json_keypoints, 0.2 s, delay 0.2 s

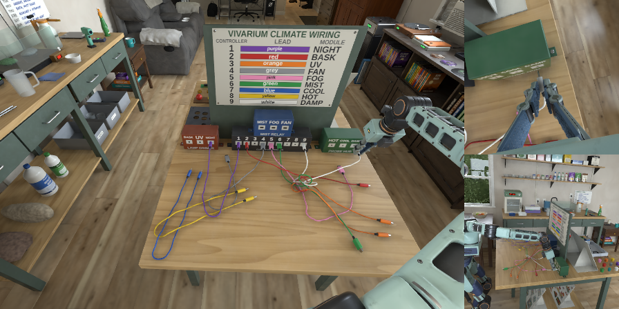R 667 -341 64, 37 1 -93, 1 -100 0, 11. Base. Camera 2 138 669, 72 3 -70, 4 -100 0
{"arm": {"points": [622.2, -341.8, 175.7, 666.5, -325.6, 64.3, 666.8, -356.3, 64.2]}, "base": [0.0, 0.0, 0.000]}

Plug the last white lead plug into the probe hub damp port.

{"arm": {"points": [629.3, -343.3, 174.8, 673.6, -332.4, 63.4, 673.9, -352.4, 63.3]}}
